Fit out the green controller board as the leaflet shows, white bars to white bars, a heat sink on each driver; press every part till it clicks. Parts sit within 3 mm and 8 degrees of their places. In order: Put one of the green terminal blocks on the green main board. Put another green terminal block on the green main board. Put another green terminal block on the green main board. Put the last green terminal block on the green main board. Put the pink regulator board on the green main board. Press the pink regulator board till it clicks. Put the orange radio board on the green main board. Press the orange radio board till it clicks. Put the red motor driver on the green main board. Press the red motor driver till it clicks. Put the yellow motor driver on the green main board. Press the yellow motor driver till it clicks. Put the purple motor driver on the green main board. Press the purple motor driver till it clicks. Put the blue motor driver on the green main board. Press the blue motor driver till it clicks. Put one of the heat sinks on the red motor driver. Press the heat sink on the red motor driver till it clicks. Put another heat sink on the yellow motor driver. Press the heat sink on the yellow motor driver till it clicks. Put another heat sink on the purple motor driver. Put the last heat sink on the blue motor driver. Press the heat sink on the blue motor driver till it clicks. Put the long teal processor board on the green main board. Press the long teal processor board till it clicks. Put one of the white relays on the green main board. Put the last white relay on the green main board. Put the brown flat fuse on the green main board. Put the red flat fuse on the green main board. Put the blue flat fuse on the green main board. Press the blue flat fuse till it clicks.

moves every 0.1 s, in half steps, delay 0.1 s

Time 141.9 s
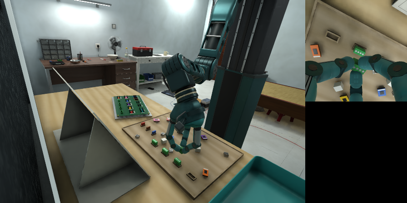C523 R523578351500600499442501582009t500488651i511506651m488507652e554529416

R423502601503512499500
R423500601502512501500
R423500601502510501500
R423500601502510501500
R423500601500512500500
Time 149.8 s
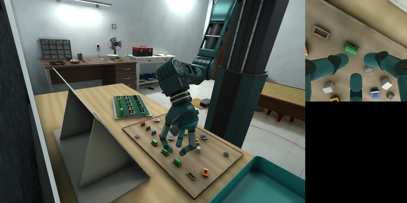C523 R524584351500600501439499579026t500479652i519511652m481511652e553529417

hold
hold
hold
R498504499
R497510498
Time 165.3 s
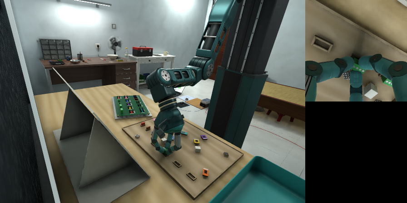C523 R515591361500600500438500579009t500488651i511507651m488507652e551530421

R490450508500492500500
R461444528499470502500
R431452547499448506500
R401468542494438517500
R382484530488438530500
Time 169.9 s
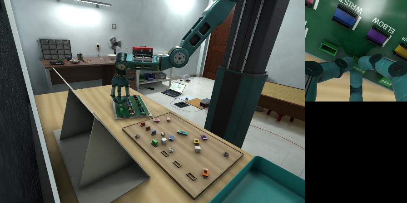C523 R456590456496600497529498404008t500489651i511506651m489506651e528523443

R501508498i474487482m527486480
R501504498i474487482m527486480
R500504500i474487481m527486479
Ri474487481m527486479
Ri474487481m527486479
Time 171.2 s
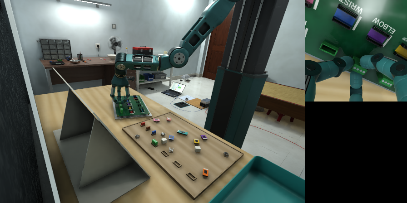C523 R456590456497600497529498404013t500486651i514508652m487508652e528523443

Rt500494501i505503500m495503500
Rt500495501
Rt500497501i502501501
Ri501501501m499501501
hold
Rt500499500
hold
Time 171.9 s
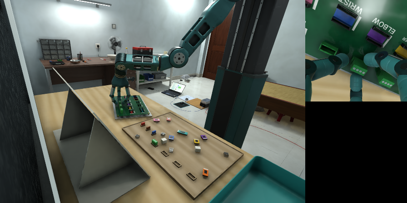C523 R456590456497600497529498404026t500479652i519511652m481511653e528523443

hold
R501474498500502500500
R501452491500508500500
R508448458499534497500
R515462422499564497500
R514478398497584501500
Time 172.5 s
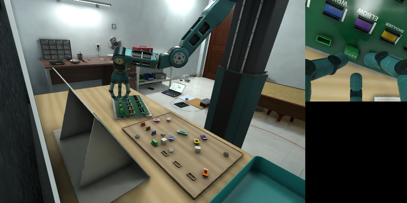C523 R457581450497600497512497401027t500478652i519511652m481511653e528523441

R508492389494592506500
R485496384487590518500
R464494383479584527500
R466494380471584527500
R483496376466588521500
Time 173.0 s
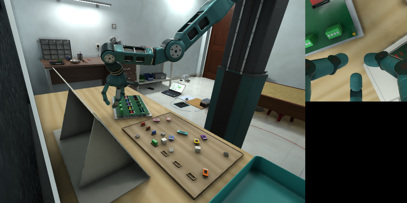C523 R453579420478597493440481422027t500478652i519511652m481511653e519514429

R509498376462590512500
R532498381461590502500
R560500392461588490500
R584502406466584479500
R605502426476578471500
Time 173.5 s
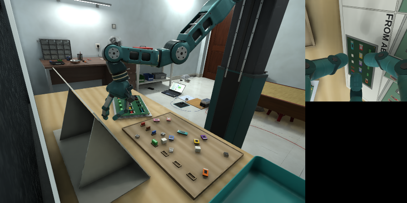C523 R461578389467593487406466497027t500478652i519511652m481511653e523515423

R616504443484574464500
R624506460497568460500
R626508472505562458500
R617516471505562465500
R601526466506560475500
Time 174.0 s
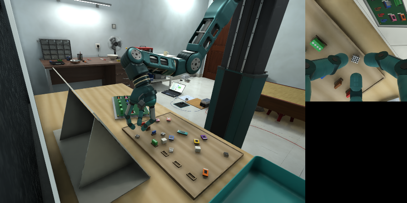C523 R492580377492600497418495557027t500478652i519511652m481511653e538525423

R570536471504546486500
R538540481501528494500
R512528491498512499500
hold
hold
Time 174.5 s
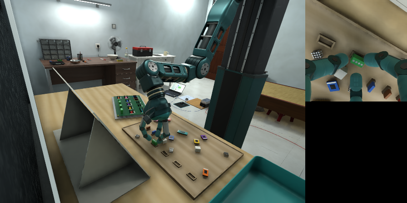C523 R506588372500600500438500579027t500478652i519511652m481511653e548530425

R500500500500500500500
hold
R500500500
R501502503
R501506506
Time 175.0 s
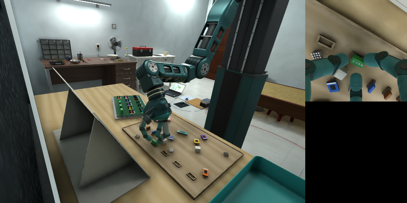C523 R506588372500600500438500579027t500478652i519511652m481511653e548530425

hold
R501504503
R500510500
R500518500
R500516500
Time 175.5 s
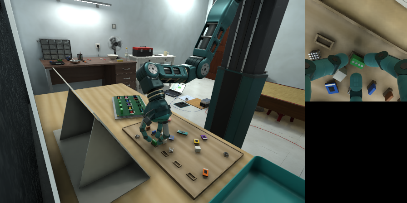C523 R506590373500600500438500579027t500478652i519511652m481511653e548530425

R500510500
R500506500
hold
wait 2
Rt500505500i496498500m505497500
hold
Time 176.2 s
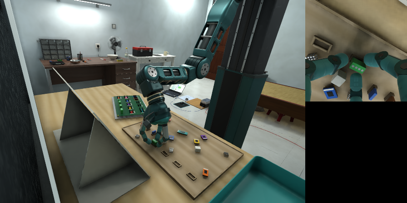C523 R506592373500600500438500579027t500478652i519511652m481511653e548530425

Rt500505500i496497500m505497500
Rt500505500i495497500m505497500
Rt500505500m505497500
Rt500502500i495497500
Rt500505497i492496496m508495495
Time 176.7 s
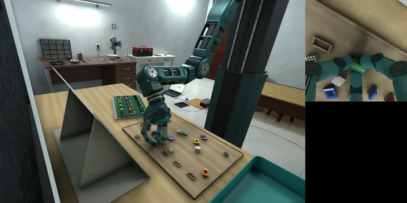C523 R506592373500600500438500579013t500485653i514508653m487507654e548530425

R500500500t500511494i485491491m515491490
Rt500516491i480488485m521488485
Ri480489486
Rt500514493i481489487
Rt500513493
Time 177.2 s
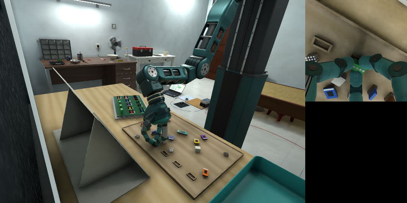C523 R506592373500600500438500579009t500488651i512507652m489506652e548530425

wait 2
R500494500
R500484500
R499466502500498500500
R491450506499492502500
R463446522497474505500
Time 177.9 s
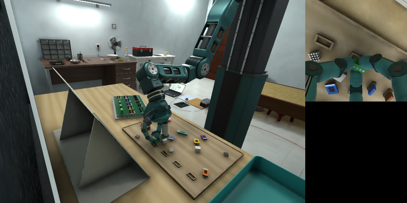C523 R506588373500600500438500578009t500488651i512507652m489506652e548530425

R428452535494456513500
R399468534492448524500
R383482529492448535500
R379492531495448539500
R381494539502444539500
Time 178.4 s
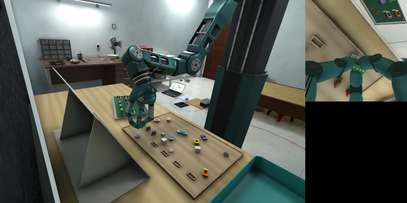C523 R485578380484598492415491551009t500488651i512507652m489506652e537525425

R389496553511440535500
R397496568518436532500
R409498585526430526500
R423500601533426518500
R448500614538424507500
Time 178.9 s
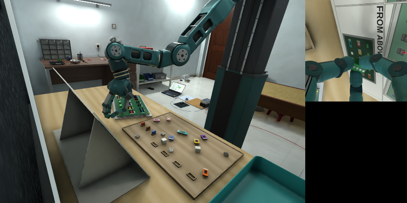C523 R456577395463592485408462496009t500488651i512507652m489506652e523517426

R472500621542422498500
R498502624540420485500
R517504624537422474500
R535504621530422467500
R541504615523422463500
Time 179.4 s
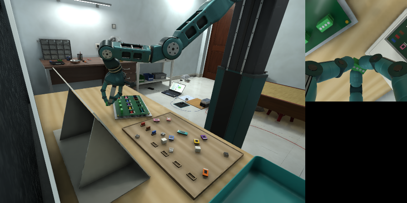C523 R451577427478597493435480426009t500488651i512507652m489506652e516512432

R523506618517416473500
R494506619510412487500
R480510615505412496500
R480516601503422499500
R486532564502448501500
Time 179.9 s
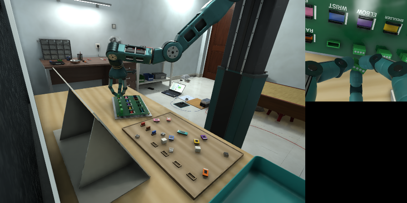C523 R454579458500600499504499400009t500488651i512507652m489506652e520517443

R493542526502476504500
R498532503
hold
R499502497499500502500
hold
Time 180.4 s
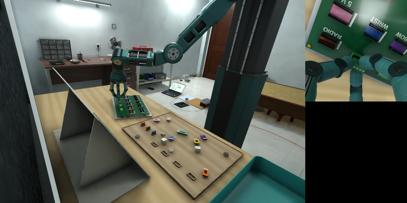C523 R452586467500600501527500404009t500488651i512507652m489506652e523519447

hold
R501504503496500502500
R500506504492500505500
R500508504
R499506502
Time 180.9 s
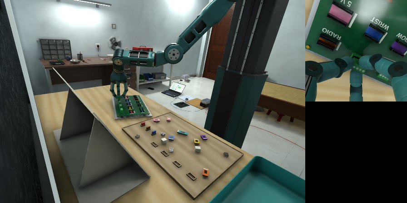C523 R452587467498600497527498404009t500488651i512507652m489506652e524520448

R500506500
R498506499
hold
hold
hold
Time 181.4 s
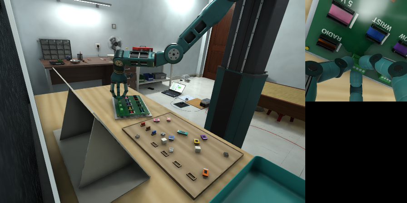C523 R452588468498600497527497404009t500488651i512507652m489506652e523519448

R501500498t500518490i474486481m526486481
R501498498t500519489i473485479m527485479
Ri473485479m528485479
R501502498i473485479
R501506498
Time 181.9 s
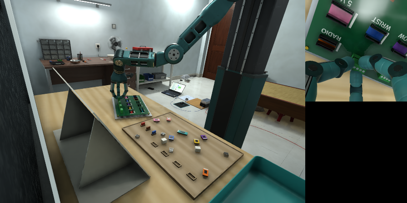C523 R452588468498600497527497404008t500488651i511507652m489506652e524520448

R500508500
R500512500
R500514500
R500518500
R501524498
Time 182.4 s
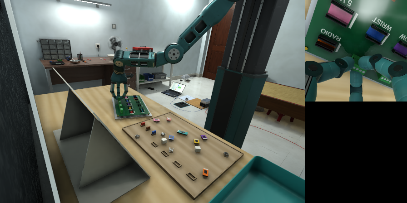C523 R452589468497600497528497404008t500488651i511507651m489506652e523519448

R501522498i473486480m528485479
hold
R501508498i473486481m528485479
R501504498i473486480
Ri473486480m528485478
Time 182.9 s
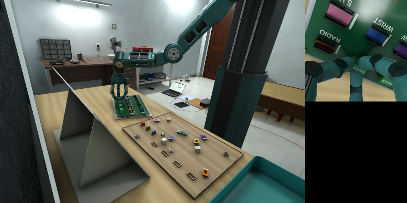C523 R452590467497600497528497404008t500489651i511507651m489506652e523519448

R501504498i473486480m528485478
Ri473486480m528485478
Ri473486480m528485478
Rt500514492i479489486m522488485
Rt500505498i492496496m508496496
Rt500499500i501500500m499500500
Rt500499500
Rt500498500i501501500m499501500
Rt500498500i501501500m499501500
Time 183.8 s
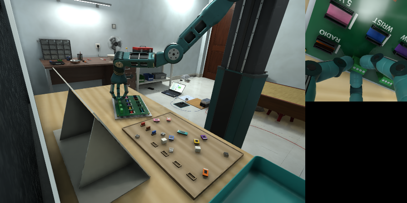C523 R452590467498600497527497404012t500486651i513508652m487507652e523519448

Rt500494500i504503500m494503500
Rt500493500i506503500m493504499
Rt500495501m495503500
Ri502501501
Rm500500501
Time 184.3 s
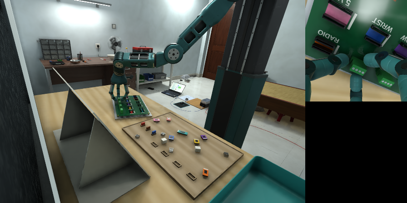C523 R452590467498600496527497404027t500479652i519511652m481511652e523519448

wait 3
R500476500t500495500i504502500m496502500
R504454498500498500500
R522450480500484500500
R544462459503468499500
R568478436503450499500
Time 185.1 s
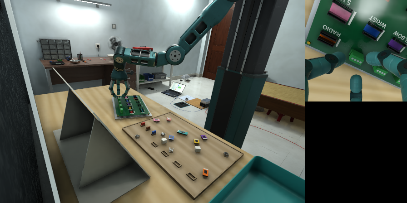C523 R454583466498600497532497405035t500474652i522513652m478513653e527522448

R586492422504436498500
R596500414504428498500
R597500412503428499500
R596502414501428498500
R596502414501426498500
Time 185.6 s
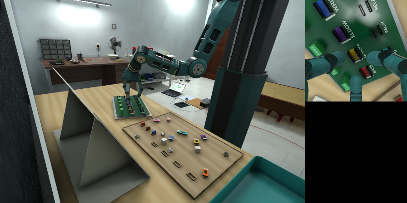C523 R476580446499600500577501436036t500474652i523513653m477513653e554534443

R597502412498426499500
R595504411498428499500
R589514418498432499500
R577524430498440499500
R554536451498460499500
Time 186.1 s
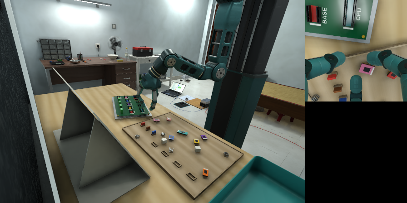C523 R500581424499600501600501496036t500474652i523513653m477513653e579537446

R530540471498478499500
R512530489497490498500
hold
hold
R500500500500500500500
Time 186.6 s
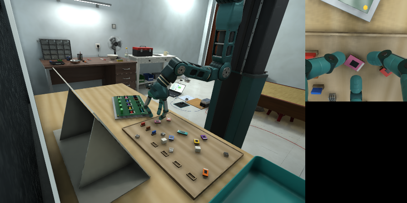C523 R508588417500600500599500517036t500474652i523513653m477513653e584536450

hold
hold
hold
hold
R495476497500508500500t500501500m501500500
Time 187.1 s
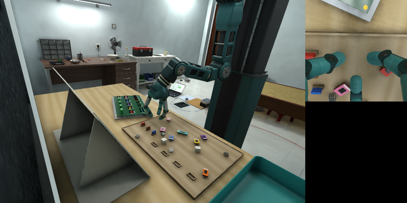C523 R508588417500600500599500517036t500474652i523513653m477513653e584536450

R486454492500520500500
R469458481500548500500
R451478472501574498500
R441492466501590498500
R442498464500598500500
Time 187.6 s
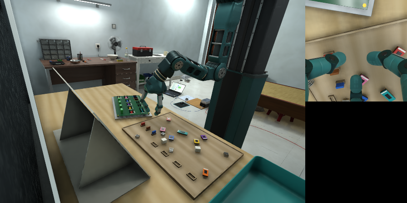C523 R502580414500600500599500484035t500475652i523513653m478513653e574537445

R448498466500600500500
R452498468499600502500
R449498461494600506500
R439498455489598510500
R424496443478594517500
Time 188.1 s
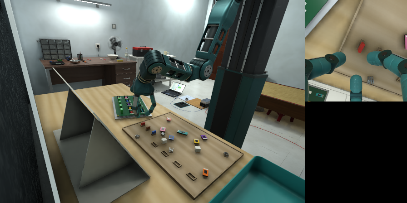C523 R488580404498600498548499412035t500475652i523513653m478513653e551532428

R414494437469590523500
R418494442465590523500
R427494450463592517500
R444496461462592507500
R460498470462592500500
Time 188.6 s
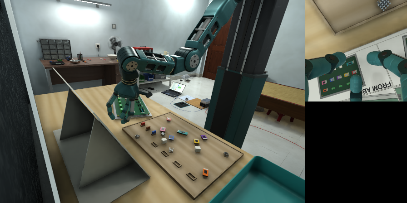C523 R467579389473595483468475409035t500475652i523513653m478513653e533521418

R477498481464594494500
R492498490465594488500
R510500499468594483500
R525500506471594479500
R545500514474592474500
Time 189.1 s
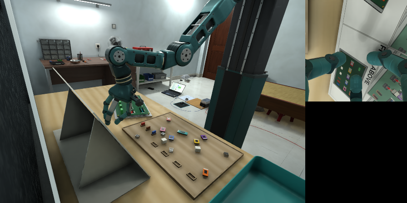C523 R462578384464592482412460475035t500475652i523513653m478513653e526517420

R563502520479592470500
R586504525487590464500
R601504530493590458500
R611506534499590457500
R612506532503590462500
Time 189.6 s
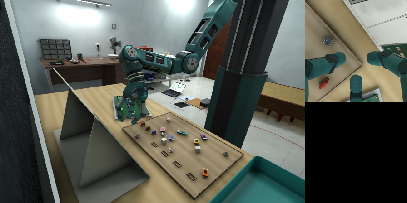C523 R481579389481598493418488556035t500475652i523513653m478513653e538527429

R598504524503594473500
R581504517502598485500
R571510514501594494500
R564520511501586498500
R545534507500562500500
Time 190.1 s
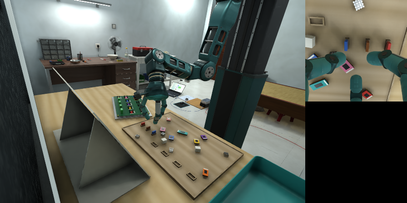C523 R506581396500600500489500599035t500475652i523513653m478513653e563536440

R526542504499536502500
R512530503500516500500
R503512502500506500500
hold
hold
